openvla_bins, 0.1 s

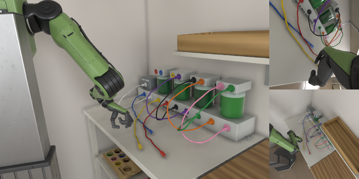R -59 195 989, 9 98 -17, 100 -9 0, 14, tips 17 27 106, 17 68 108, 6 44 74, -10 41 66. Base. Camera 508, -6 -96 -28

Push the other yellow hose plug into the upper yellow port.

140 131 112 113 125 124 38 128 128 128 128 128 128 128 128 128 128 128 128 128 128 128
